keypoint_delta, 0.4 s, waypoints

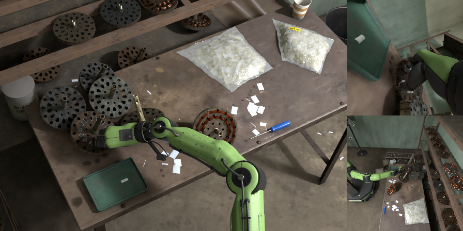R -167 1408 896, -48 76 44, -87 -33 -37, 24, tips 15 20 124, 15 73 125, 6 44 74, -10 40 66. Camera 1447, 3 82 58, 100 -3 0

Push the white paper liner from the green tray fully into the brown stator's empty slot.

R498503502511506499498503493t505494501i500502500m500500500r500500500
